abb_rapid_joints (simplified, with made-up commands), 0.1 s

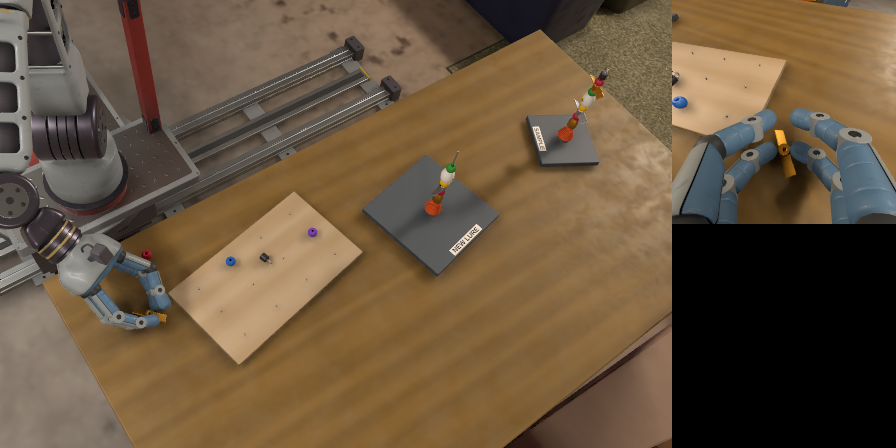R joints 29 -6 126 69 48 -11, 776 -63 29, 72 39 -57, 48 -88 0, 12, tips 18 -14 147, 18 14 147, -18 14 147, -18 -15 147. Torso joints 69. Camera 1207 -160 1011, -35 37 -86, 58 81 11
MoveAbsJ [28.6,-6.4,126.4,68.6,48.0,-11.3], v10, fine, tool0;
g_MoveTo 12.2;
Set_thumb [18.4,-14.3,146.8];
Set_index [18.4,13.9,147.0];
Set_middle [-18.4,13.6,147.1];
Set_ring [-18.4,-15.4,146.6];
Set_torso [69.5];

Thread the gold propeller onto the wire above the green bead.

MoveAbsJ [28.6,-6.4,126.4,68.6,48.0,-11.2], v10, fine, tool0;
g_MoveTo 2.3;
Set_thumb [18.4,-9.3,146.8];
Set_index [18.4,7.9,147.0];
Set_middle [-18.4,7.6,147.0];
Set_ring [-18.4,-10.4,146.6];
